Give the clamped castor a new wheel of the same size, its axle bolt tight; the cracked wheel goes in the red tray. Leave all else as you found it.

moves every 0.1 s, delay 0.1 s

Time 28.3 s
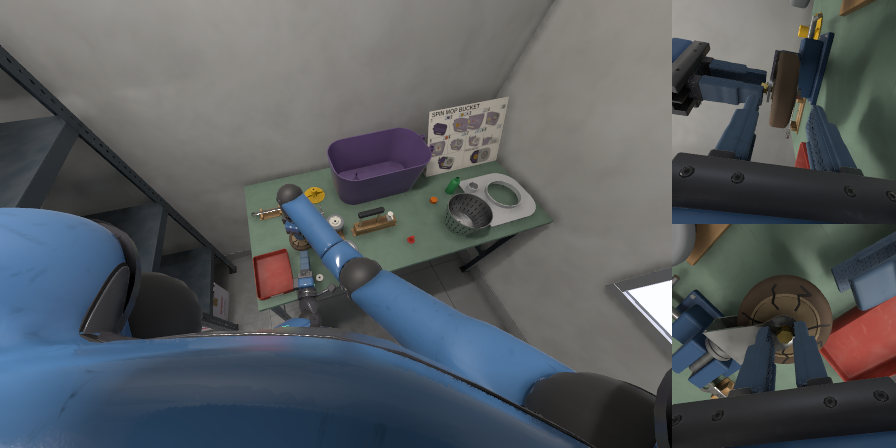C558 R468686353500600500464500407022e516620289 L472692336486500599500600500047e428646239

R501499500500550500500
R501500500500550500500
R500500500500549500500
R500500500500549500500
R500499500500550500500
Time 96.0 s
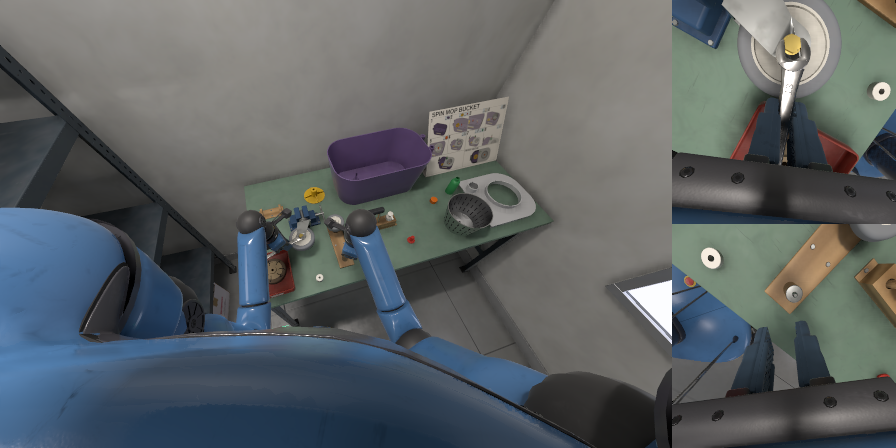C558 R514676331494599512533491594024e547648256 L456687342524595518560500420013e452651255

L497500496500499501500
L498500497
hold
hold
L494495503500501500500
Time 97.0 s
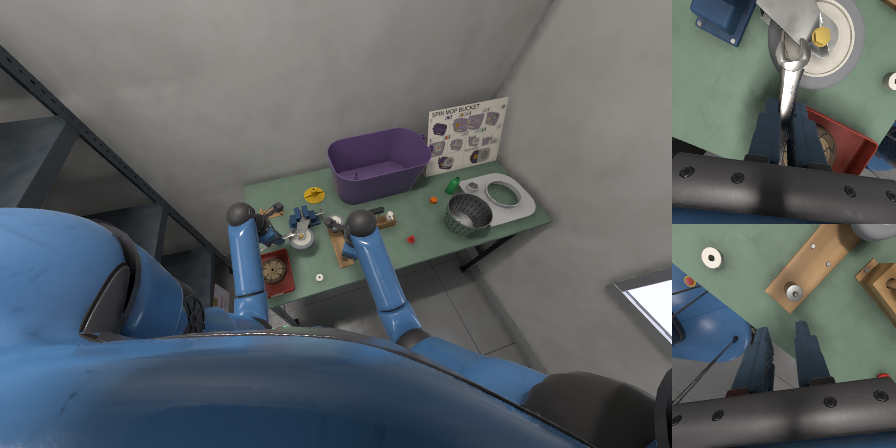C558 R514676331494599512533491594024e547648256 L447685351525595516554500416013e449650270

L476496542500509500500
L476496542501509500500
L476498543501509500500
L478501544500508500500
L482508544500507501500
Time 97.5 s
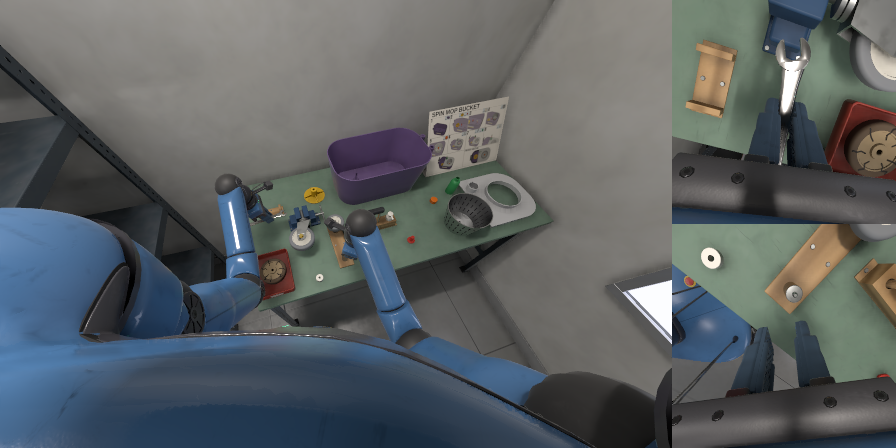C558 R514676331494599512533491594024e547648256 L434684375528595511538499407013e440641296

L488517541501507501500
L498527535501505500500
L506533527
L507533518501501501500
L506530511
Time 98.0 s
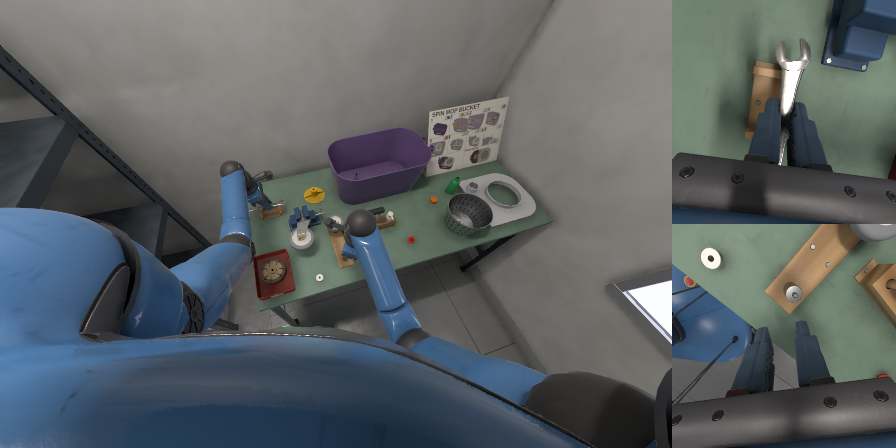C558 R514676331494599512533491594024e548648256 L431697394529595508529499404013e436629314

L504524505
L502518502501500500518
L501510501
hold
hold
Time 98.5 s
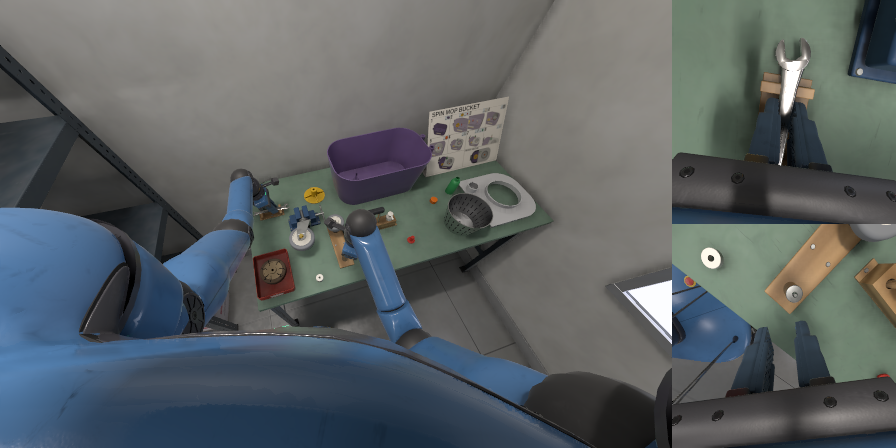C558 R514676331494599512533491594024e548648256 L432707396529595509528500404013e435626318

hold
hold
hold
hold
hold
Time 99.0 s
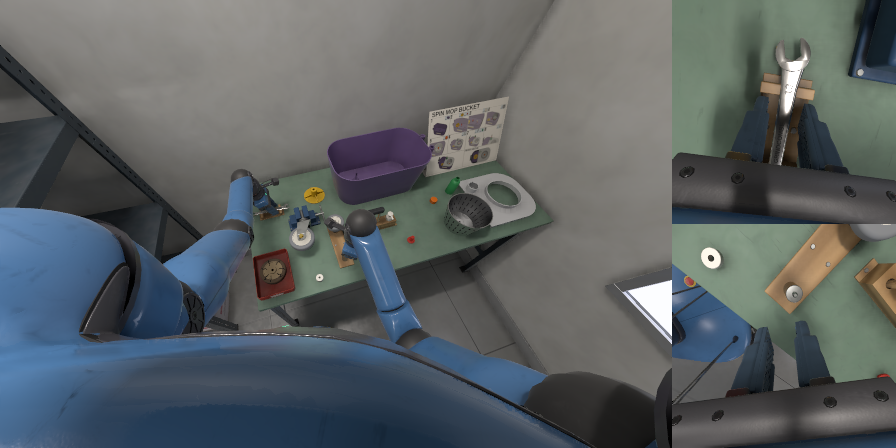C558 R514676331494599512533491594024e547648256 L432707396528595509529500404031e435626318

hold
L500490499
L500480498
L501474495
L502471492
L504473488
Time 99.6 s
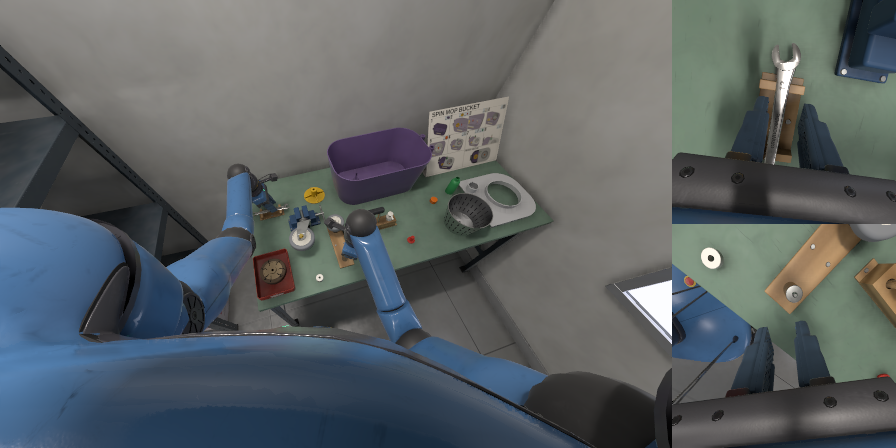C558 R514676331494599512533491594024e547648256 L433696394528595509529501404031e437631312

L505476485
L505481486
L504486488499500500500
L502492493
hold
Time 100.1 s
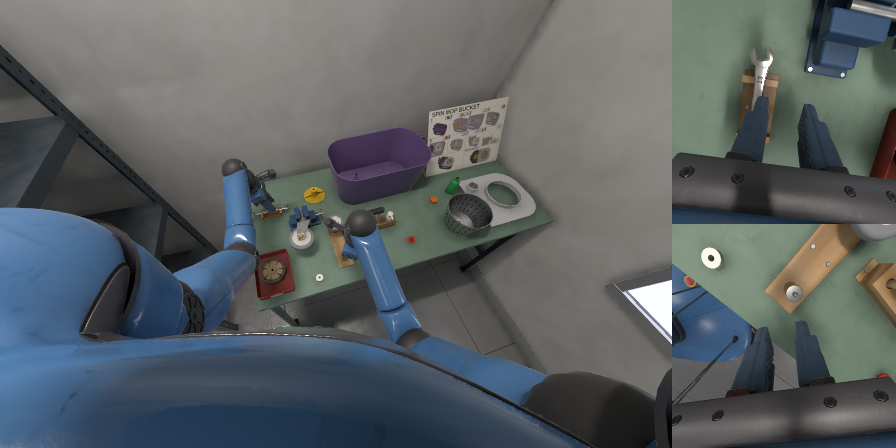C558 R514676331494599512533491594024e547648256 L435687388528596509529500404031e439636306

hold
hold
hold
hold
hold
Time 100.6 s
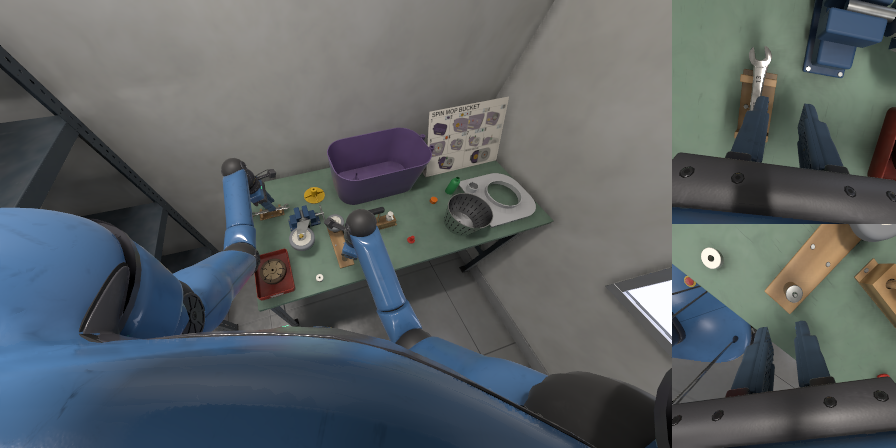C558 R514676331494599512533491594024e547648256 L435687388528596508529500404031e439636306

hold
hold
hold
hold
hold
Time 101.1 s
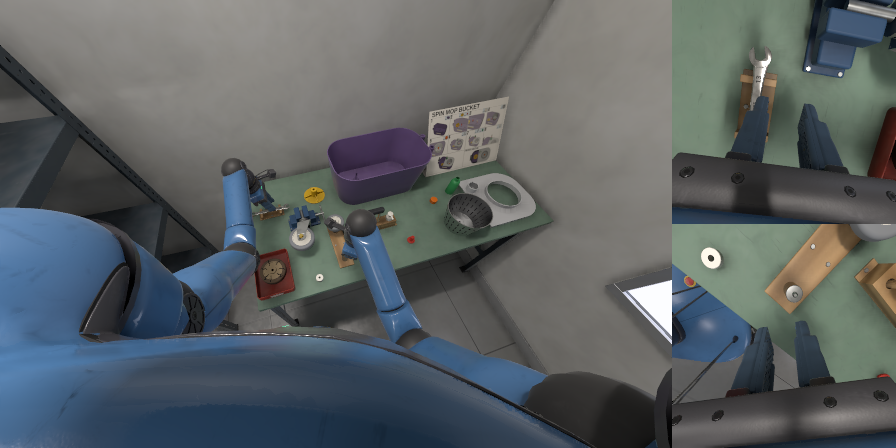C558 R514676331494599512533491594024e547648256 L435687388528596508529500404031e439636306

done
